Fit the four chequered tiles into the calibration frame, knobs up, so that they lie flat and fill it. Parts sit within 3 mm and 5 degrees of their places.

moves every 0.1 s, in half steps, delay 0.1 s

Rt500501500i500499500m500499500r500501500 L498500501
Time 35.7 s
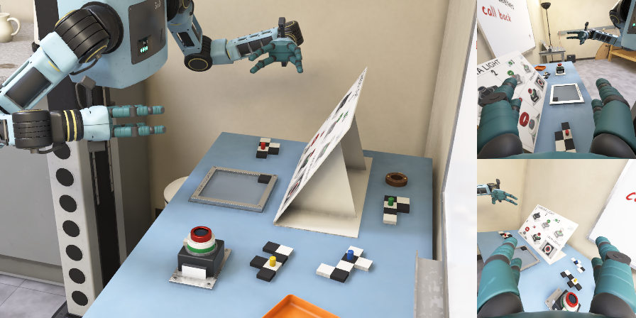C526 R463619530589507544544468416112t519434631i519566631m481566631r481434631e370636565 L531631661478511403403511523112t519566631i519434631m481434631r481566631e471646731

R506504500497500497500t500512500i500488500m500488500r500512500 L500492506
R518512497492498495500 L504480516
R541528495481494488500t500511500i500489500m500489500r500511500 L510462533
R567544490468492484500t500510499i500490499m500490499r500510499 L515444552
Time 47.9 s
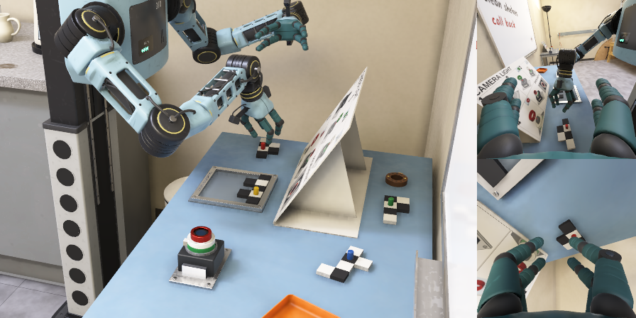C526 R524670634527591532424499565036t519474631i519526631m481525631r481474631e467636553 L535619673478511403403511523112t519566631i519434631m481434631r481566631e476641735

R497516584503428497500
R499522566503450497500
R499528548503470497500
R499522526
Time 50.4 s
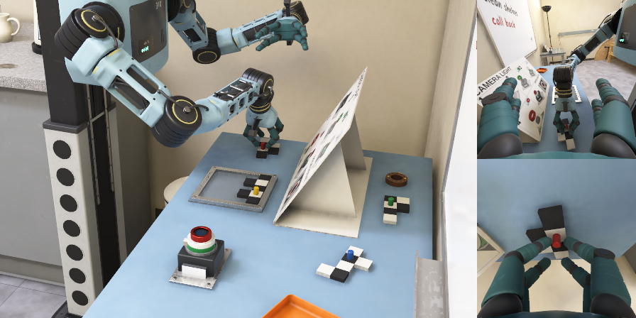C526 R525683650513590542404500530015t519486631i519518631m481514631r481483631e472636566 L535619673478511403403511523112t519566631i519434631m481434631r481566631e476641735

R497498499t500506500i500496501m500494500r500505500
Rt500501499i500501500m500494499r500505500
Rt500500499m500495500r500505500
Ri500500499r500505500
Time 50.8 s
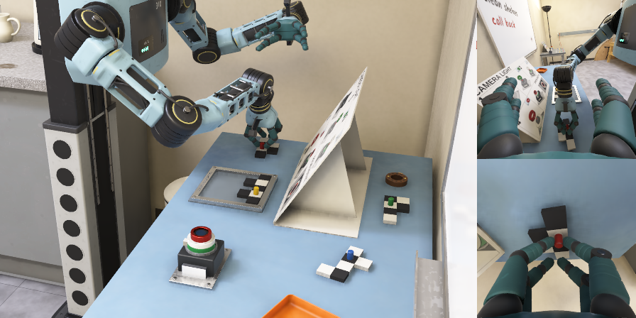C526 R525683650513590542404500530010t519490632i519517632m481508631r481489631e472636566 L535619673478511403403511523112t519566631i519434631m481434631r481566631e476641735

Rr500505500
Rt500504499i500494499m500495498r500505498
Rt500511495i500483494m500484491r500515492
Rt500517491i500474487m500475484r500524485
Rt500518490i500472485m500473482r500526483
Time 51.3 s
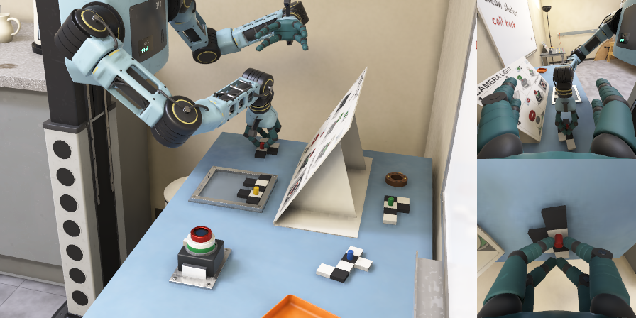C526 R525683650513590542404500530008t519491631i519516631m481505631r481493631e472636566 L535619673478511403403511523112t519566631i519434631m481434631r481566631e476641735

Ri500472485
R497492499
R497478499
R494456489500502500500
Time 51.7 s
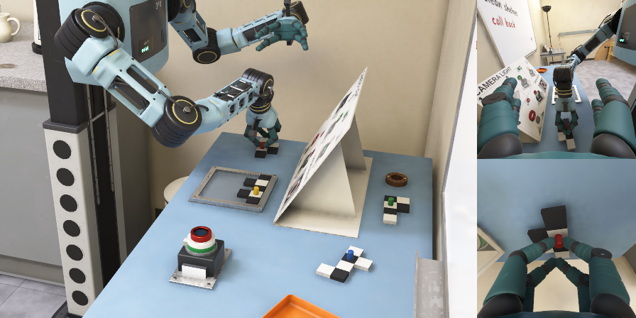C526 R524683650513590542404500530006t519492630i519515631m481504631r481494630e472636566 L535619673478511403403511523112t519566631i519434631m481434631r481566631e476641735

R486430475500504500500
R478420459500516500500
R471434445500536500500
R469456439500556500500
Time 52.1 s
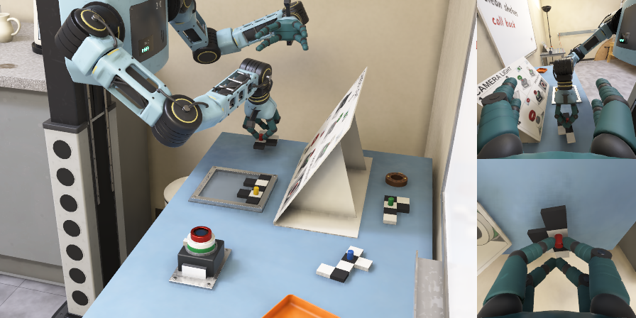C526 R523674647514590541405500532006t519492630i519515631m481504631r481494630e472634562 L535619673478511403403511524112t519566631i519434631m481434631r481566631e476641735

R470474437501570502500
R473486440501578502500
R474492441501580502500e460528479
R474494443500582500500
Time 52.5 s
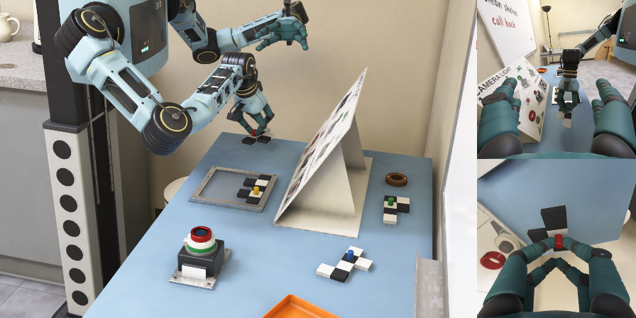C526 R519668637527590535422500562006t519492630i519515631m481504631r481494630e467636554 L535619673478511403403511524112t519566631i519434631m481434631r481566631e476641735

R474496443500582500500
R474498443500584500500
R474500443500584500500
R474502441500584500500
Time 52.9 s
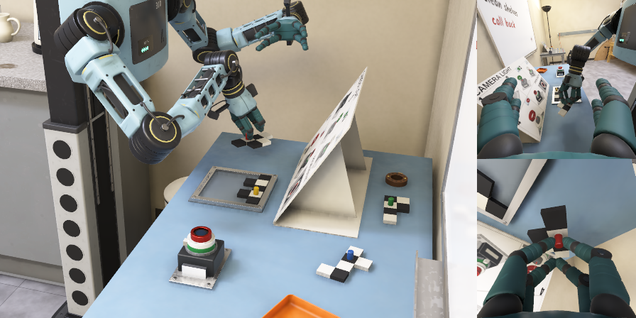C526 R516668628539590520457499590006t519492630i519515631m481504631r481494630e461640552 L535619673478511403403511524112t519566631i519434631m481434631r481566631e476641735

R471502440500584500500
R469506439500584500500
R465508436500582500500
R465516434500574500500
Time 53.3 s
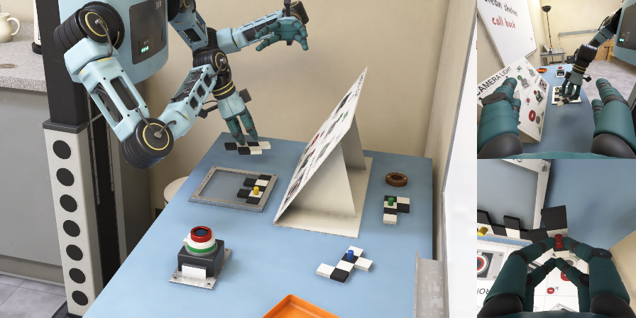C526 R512668618544590501501498600006t519492630i519515631m481504631r481494630e457644553 L535619673478511403403511524112t519566631i519434631m481434631r481566631e476641735

R462528433500558500500
R465538441500540500500
R473546457
R484540474
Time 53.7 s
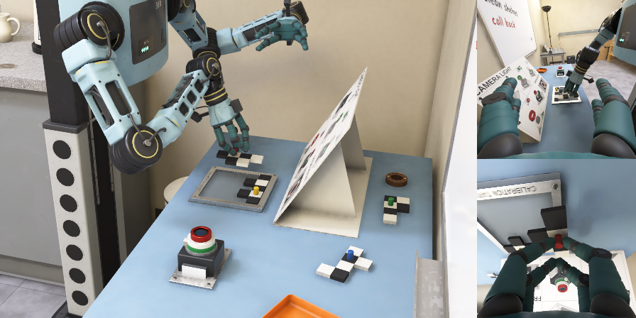C526 R506672608541590486535498594006t519492630i519515631m481504631r481494630e450647551 L535619673478511403403511524112t519566631i519434631m481434631r481566631e476641735

R491526488
R496512495
hold
hold
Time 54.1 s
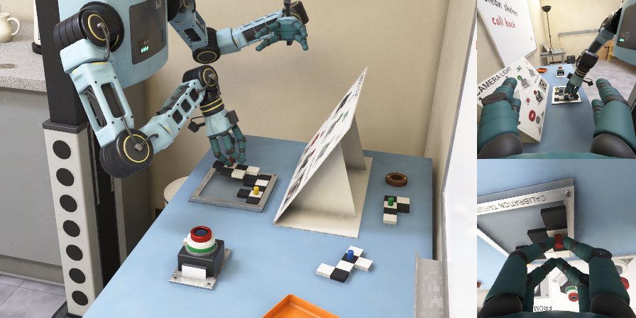C526 R505677605541590485539498592006t519492630i519515631m481504631r481494630e446648549 L535619673478511403403511524112t519566631i519434631m481434631r481566631e476641735

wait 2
R497502497499500496500
R496504495499498492500
R496508495
R497510497
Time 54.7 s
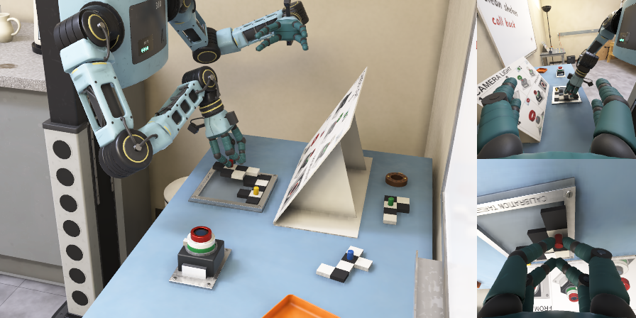C526 R505678604542589484539498592006t519492630i519515631m481504631r481494630e446648548 L535619673478511403403511524112t519566631i519434631m481434631r481566631e476641735

R499512496499500498500
R499512498
R499512498
R498512501
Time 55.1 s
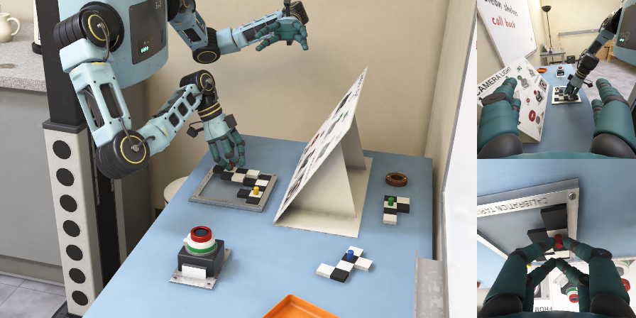C526 R505680604544588484538498592006t519492630i519515631m481504631r481494630e445648547 L535619673478511403403511523112t519566631i519434631m481434631r481566631e476641735

R497512499
R497512499
R497508499
hold
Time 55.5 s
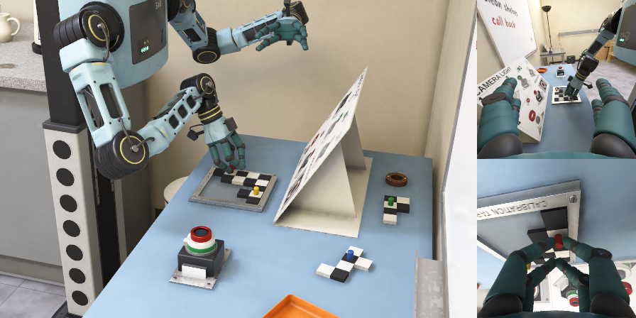C526 R505682604544588484538498592006t519492630i519515631m481504631r481494630e444648547 L535619673478511403403511523112t519566631i519434631m481434631r481566631e476641735

Rt500516492i500472484
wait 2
Rt500511495i500481491m500482489r500517490
R498498501t500503499i500495498m500496498r500504498
Rt500498500i500502500m500502500r500498500
R498494501t500496500i500503500m500504500r500497500
R500480494t500493500i500506500m500509500r500492500
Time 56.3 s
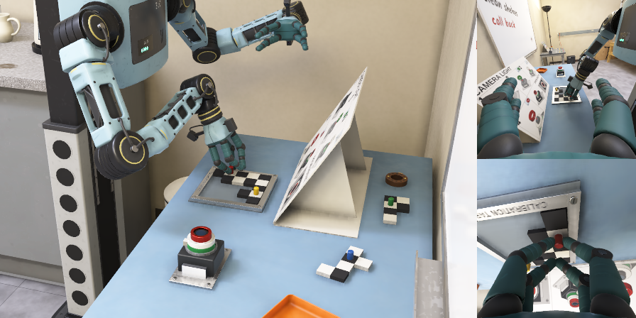C526 R505682604544588484538498592009t518491630i519516631m481505631r481493631e444648547 L535619673478511403403511523112t519566631i519434631m481434631r481566631e476641735

R502464482t500483500i500517500m500519500r500483500
R511454449t500486500i500513500
R518450412t500490500i500506500m500513500r500488500
R525452378501500502500i500498500
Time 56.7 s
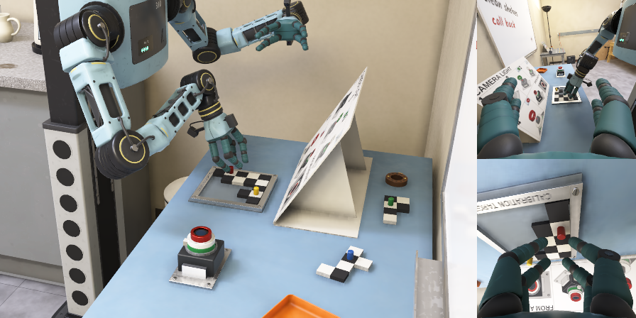C526 R505678602544588484538498592035t518477631i519528631m481520631r481480631e444647546 L535619673478511403403511523112t519566631i519434631m481434631r481566631e476641735

R527458355501500504500t500499501
R530462346502500506500
R530466341501498508500
R536470341502498510500
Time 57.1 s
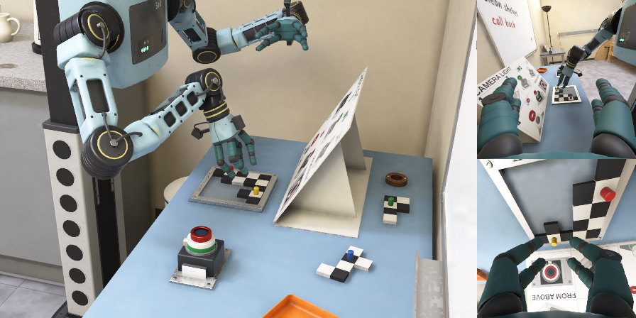C526 R510671581542589485538497592037t518474631i519527631m481526631r481474631e439639532 L535619673478511403403511523112t519566631i519434631m481434631r481566631e476641735

R541474342502498510500
R548480343503498507500
R558484346503496507500
R571490354
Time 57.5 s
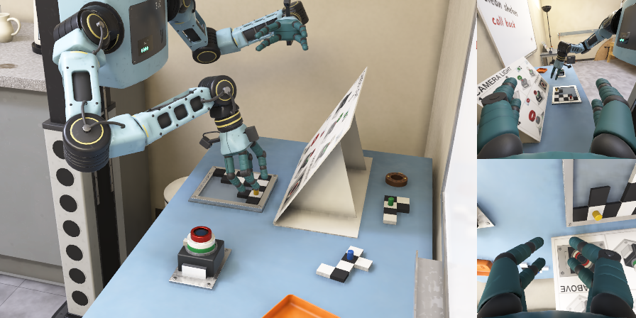C526 R517667555537592487537498593036t518474631i519526631m481526631r481474631e433628522 L535619673478511403403511523112t519566631i519434631m481434631r481566631e476641735

R585494363499496503500
R604502380497496499500
R620510397496494495500
R632516418495494491500
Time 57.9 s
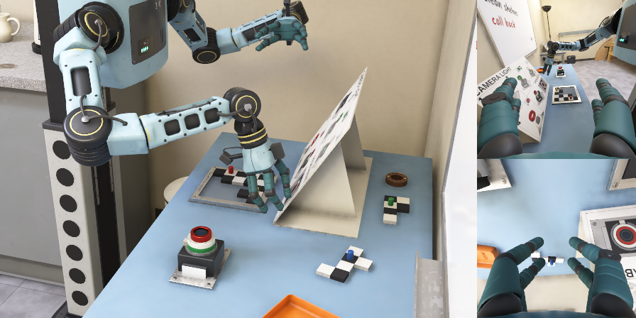C526 R530666533535593489534498594036t518474631i519526631m481526631r481474631e437625521 L534618673478511403403511523112t519566631i519434631m481434631r481566631e476641735

R638520435493496488500
R637522449492496484500
R628522460489496483500
R608522468490498485500
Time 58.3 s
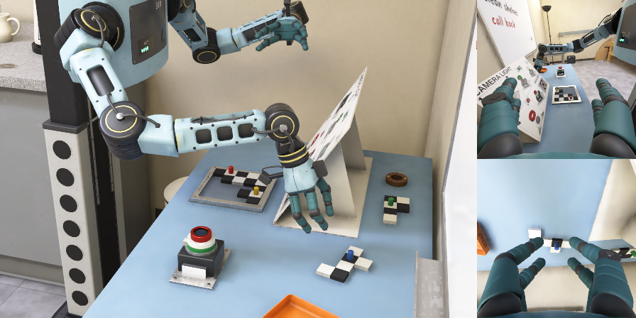C526 R552669520539591489532498595036t518474631i519526631m481526631r481474631e454624528 L535619673478511403403511523112t519566631i519434631m481434631r481566631e476641735

R583522475491498488500
R553522482
R530522489
R513516495497500497500
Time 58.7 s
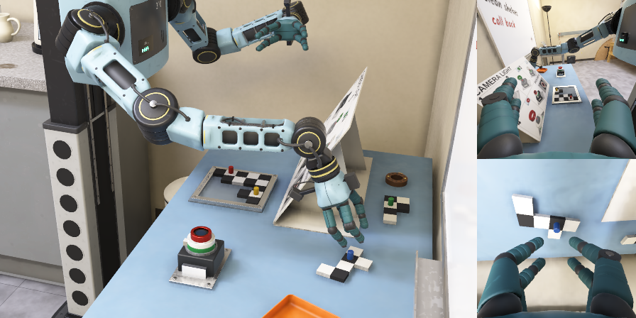C526 R568673515545588487530499595036t518474631i519526631m481526631r481474631e468620538 L535619673478511403403511523112t519566631i519434631m481434631r481566631e476641735

hold
hold
hold
hold
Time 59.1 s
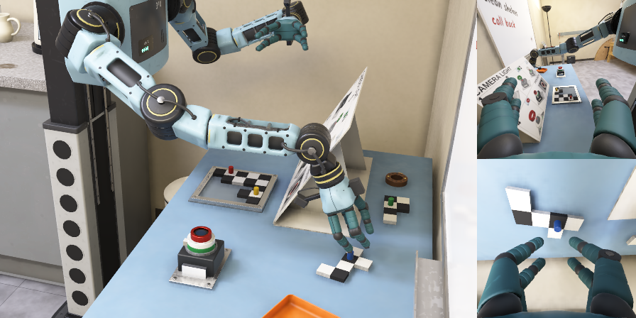C526 R570675514546588486530500595036t518474631i519526631m481526631r481474631e470619540 L535619673478511403403511523112t519566631i519434631m481434631r481566631e476641735

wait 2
R496500501
hold
R494498502
R496498501
R496498501
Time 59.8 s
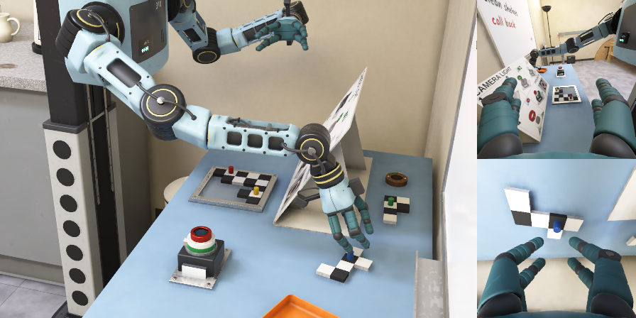C526 R570675515546587485530500595036t518474631i519526631m481526631r481474631e470620540 L535619673478511403403511524112t519566631i519434631m481434631r481566631e476641735

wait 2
R498518501t500506500i500495500m500495500r500505500
R501534502
R501542502t500506500i500495500m500495500
R500538500t500506500i500495500m500495500r500504500
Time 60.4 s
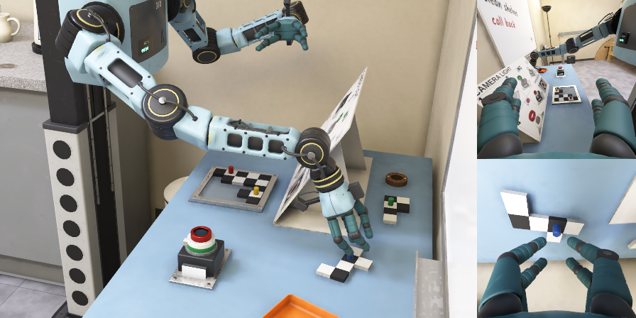C526 R570679515546587486530500595028t518479631i519523631m481522631r481478631e470620541 L535619673478511403403511523112t519566631i519434631m481434631r481566631e476641735

R498524501t500506500i500495500m500495500r500504500
R496512500t500506500i500495500m500495500r500504500
Rt500506500i500495500m500495500r500504500
Rt500506500i500495500m500495500r500504500
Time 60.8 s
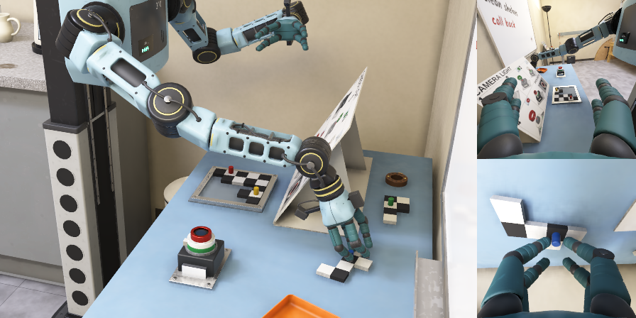C526 R570683515546587486530500595016t518485631i519517631m481517631r481482631e472620544 L535619673478511403403511523112t519566631i519434631m481434631r481566631e476641735

Rt500506499i500495500m500495500r500504500
R496498501t500502499i500495500m500495500r500504500
Rt500500499i500500499m500495500r500504500
Ri500500499m500495500r500504500
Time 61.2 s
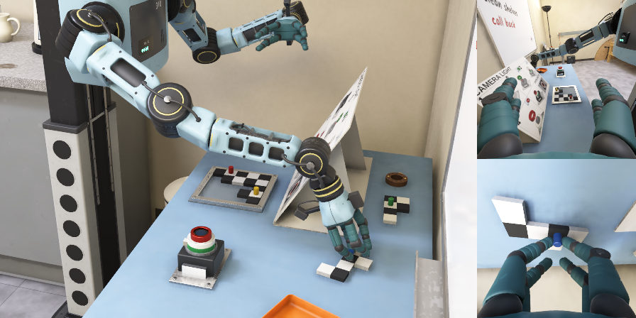C526 R570683515546587486530500595010t518489631i519515632m481511631r481486631e472620544 L535619673478511403403511524112t519566631i519434631m481434631r481566631e476641735

Rm500495500r500499500
Rm500495500
Rt500506498i500491497m500492496r500508497
Rt500513494i500480491m500483490r500519491
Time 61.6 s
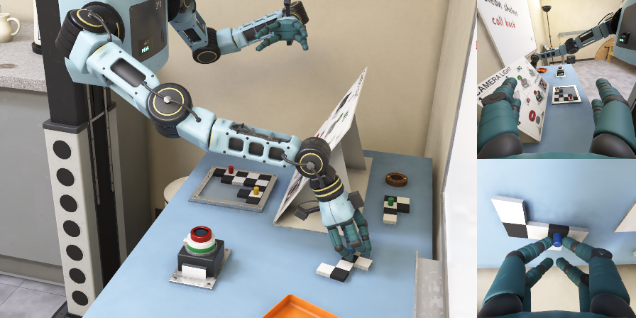C526 R570683515546587486530500595011t518488631i519515631m481506631r481487631e472620544 L535619673478511403403511523112t519566631i519434631m481434631r481566631e476641735

Rt500518491i500471485m500476484r500528485
Rm500479486
hold
R496492501t500517491i500474486
R496478501
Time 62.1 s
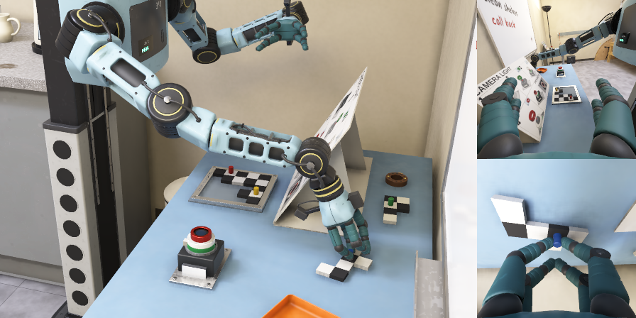C526 R570683515546587486530500595006t518490630i519513630m481502629r481492629e472620544 L535619673478511403403511524112t519566631i519434631m481434631r481566631e476641735

R493460503
R483440506
R467428510500504500500
R446424516500514500500
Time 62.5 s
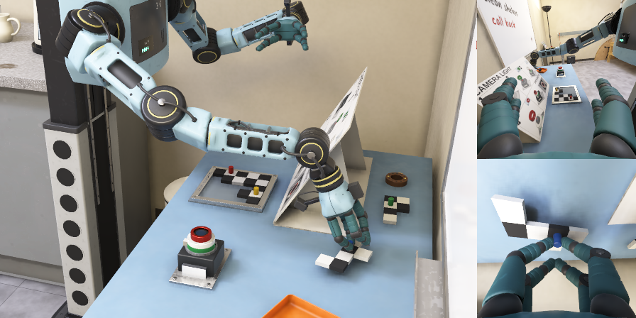C526 R569676516546587485530500595006t518490630i519513630m481502629r481492629e470621541 L535619673478511403403510524112t519566631i519434631m481434631r481566631e476641735

R426426519500526500500
R412432520500542500500
R403440521500554500500
R399448521501560502500
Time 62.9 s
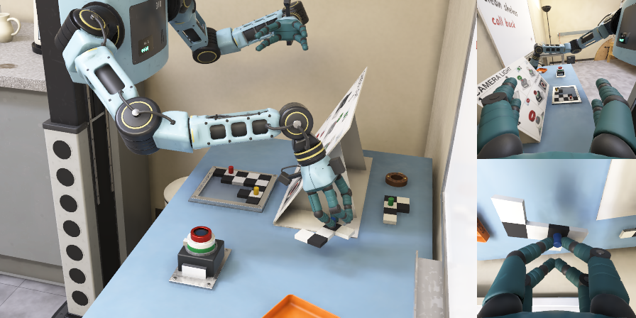C526 R558665518544587478545500589006t518490630i519513630m481502629r481492629e459623531 L534618673478511403403511524112t519566631i519434631m481434631r481566631e476641735

R398458523501564502500e456504474
R395470529501566502500
R398484536501568502500
R402500545501568502500
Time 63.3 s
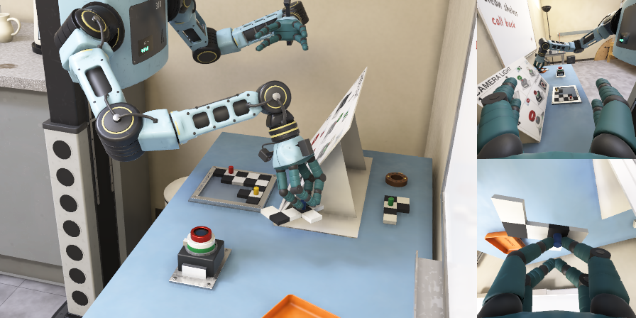C526 R542658522534587464573500569006t518490630i519513630m481502629r481492629e450625526 L535619673478511403403511524112t519566631i519434631m481434631r481566631e476641735

R408516558501568502500
R415528570501566502500
R423534580501560502500
R432534587501552502500e514536537
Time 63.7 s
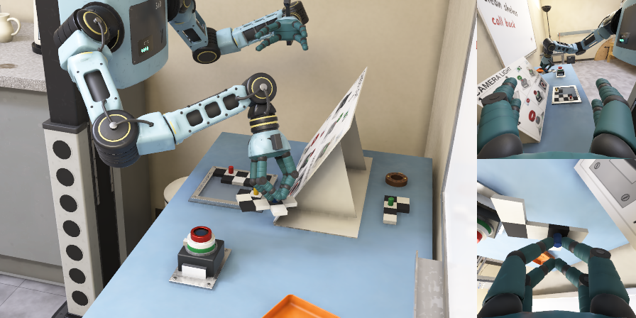C526 R527661531519587455592499538006t518490630i519513630m481502629r481492629e447629528 L535619673478511403403511524112t519566631i519434631m481434631r481566631e476641735

R442532596501546502500e527500515
R449530609503540501500e547456495
R451526619501538502500e565428491
R450524628501536504500e581422504
